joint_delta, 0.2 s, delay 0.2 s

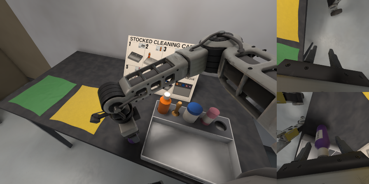R joints 86 12 -104 113 -99 89 3, 308 -29 99, 3 -20 -98, 99 17 0, 80. L joints 120 96 -109 128 -86 100 -87, 291 380 223, 0 0 -100, -87 50 0, 40. Torso joints 438. Base. Camera 118 -15 511, 67 -13 -73, -19 -98 0

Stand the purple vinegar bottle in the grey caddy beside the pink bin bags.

R489502490497484488500500 B500500500
